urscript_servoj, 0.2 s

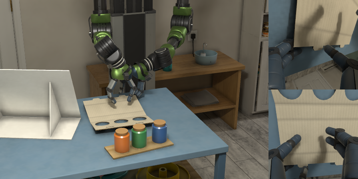R joints 11 3 98 36 -101 80, 500 -246 60, 14 -8 -99, 5 -99 9, 52, tips 0 -35 146, 12 34 147, -12 34 147. L joints -38 -1 84 75 -43 96, 399 -189 36, 8 -56 -82, 12 -81 57, 46, tips 0 32 146, 12 -31 146, -12 -31 147. Torso joints 751. Base. Camera 2184 -733 807, -88 29 -37, 31 95 -1
servoj([0.1941, 0.0447, 1.7172, 0.6348, -1.7632, 1.3960]) # right
rq_move(149) # right
set_thumb([0.000, -0.035, 0.146]) # right
set_index([0.012, 0.034, 0.147]) # right
set_middle([-0.012, 0.034, 0.147]) # right
servoj([-0.6640, -0.0163, 1.4698, 1.3059, -0.7556, 1.6827]) # left
rq_move(162) # left
set_thumb([0.000, 0.032, 0.146]) # left
set_index([0.012, -0.031, 0.146]) # left
set_middle([-0.012, -0.031, 0.147]) # left
set_torso([0.751])
set_base([0.000, 0.000, 0.0000])

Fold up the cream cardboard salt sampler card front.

rq_move(91) # right
set_thumb([0.000, -0.052, 0.146]) # right
set_index([0.012, 0.051, 0.147]) # right
set_middle([-0.012, 0.051, 0.147]) # right
set_base([0.000, 0.000, 0.0002])
